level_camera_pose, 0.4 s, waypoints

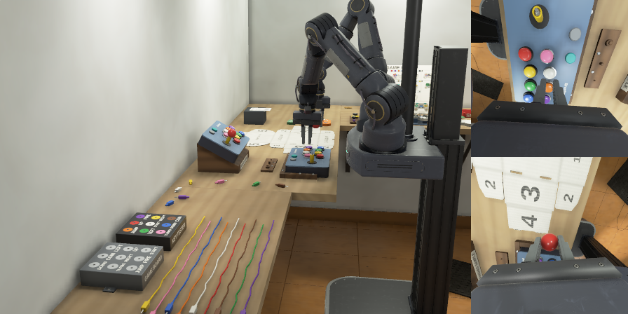R 342 511 2270, 0 100 0, 100 0 4, 33. L 279 539 2085, 0 100 0, -98 -1 20, 13. Base. Camera 640, 0 28 96, 100 2 0
R586628818500600500600500504033 L570635771500600500402499520013 B500500500

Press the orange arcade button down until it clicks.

R583626806500600500594500534000 L565631747500600500402500519050
